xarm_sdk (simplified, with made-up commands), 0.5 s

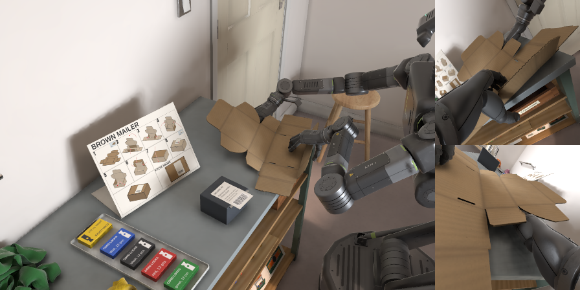R 613 -206 741, 17 28 -94, 51 79 33, 30, tips 55 104 75, 27 143 97, 5 153 102, -18 144 98, -39 120 89. L 411 -51 789, 19 -7 -98, -92 33 -20, 74, tips 15 -3 124, 21 -91 125, 4 -92 126, -13 -91 122, -28 -91 109. Base. Camera 387 1369 1831, 20 -78 -59, -97 -25 0
right.set_servo_cartesian([613.2, -205.6, 741.1, 160.5, -0.4, 147.5])
right.set_gripper_position(261)
right.move_thumb(54.8, 103.6, 74.8)
right.move_index(26.5, 143.5, 96.8)
right.move_middle(4.5, 152.9, 101.8)
right.move_ring(-17.7, 144.5, 97.7)
right.move_little(-38.9, 120.0, 88.9)
left.set_servo_cartesian([410.9, -51.1, 789.1, -168.3, 0.0, -109.8])
left.set_gripper_position(656)
left.move_thumb(14.9, -2.7, 124.4)
left.move_index(21.1, -91.1, 125.3)
left.move_middle(3.9, -92.3, 126.2)
left.move_ring(-12.7, -91.2, 121.8)
left.move_little(-27.6, -91.1, 108.6)
base.move(0.0, 0.0, 0.0)

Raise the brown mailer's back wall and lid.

right.set_servo_cartesian([579.8, -194.3, 780.0, 165.2, 0.1, 153.0])
right.set_gripper_position(264)
right.move_thumb(58.0, 103.3, 73.6)
right.move_index(27.0, 143.1, 96.7)
right.move_middle(4.5, 153.6, 102.0)
right.move_ring(-17.6, 143.9, 98.3)
right.move_little(-39.8, 121.9, 86.2)
left.set_servo_cartesian([409.6, -51.4, 780.7, -170.2, 0.0, -110.3])
left.set_gripper_position(664)
left.move_thumb(14.9, -2.1, 124.4)
left.move_index(21.1, -90.6, 125.3)
left.move_middle(5.8, -94.6, 127.0)
left.move_ring(-12.7, -91.4, 121.8)
left.move_little(-27.6, -92.1, 108.8)
base.move(0.1, 0.1, 0.0)
